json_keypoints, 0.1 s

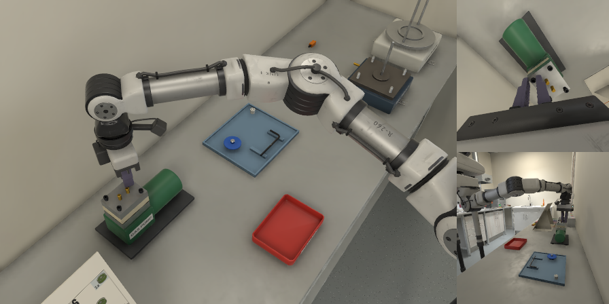R 858 186 146, -1 0 -100, -88 48 1, 15. Base. Camera 379 533 866, 36 -55 -75, -82 -57 3
{"arm": {"points": [858.9, 186.6, 265.5, 873.0, 177.7, 145.5, 842.7, 194.4, 145.6]}, "base": [0.0, 0.0, 0.000]}

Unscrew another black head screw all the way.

{"arm": {"points": [858.9, 186.6, 265.5, 866.7, 181.2, 145.4, 849.2, 190.9, 145.5]}, "base": [0.1, 0.0, 0.000]}
